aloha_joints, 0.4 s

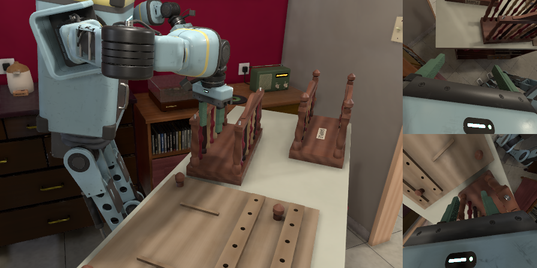R joints 110 65 -108 124 -90 81 17, 358 -297 204, 0 1 -100, -66 75 1, 50. L joints 127 104 -110 136 96 -60 -7, 339 350 296, 49 -42 -76, -64 -76 0, 110. Torso joints 513. Base. Camera 265 -1178 585, 7 90 -42, 100 -7 2
[2.214, 1.806, -1.917, 2.380, 1.672, -1.046, -0.119, 1.00, 1.920, 1.134, -1.877, 2.164, -1.564, 1.414, 0.290, 0.46, 0.513, 0.000, 0.000, 0.000]

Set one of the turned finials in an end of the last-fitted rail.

[2.216, 1.807, -1.915, 2.382, 1.672, -1.048, -0.117, 1.00, 1.794, 1.258, -2.015, 2.349, -1.823, 1.289, 0.570, 0.46, 0.512, 0.000, 0.000, 0.000]
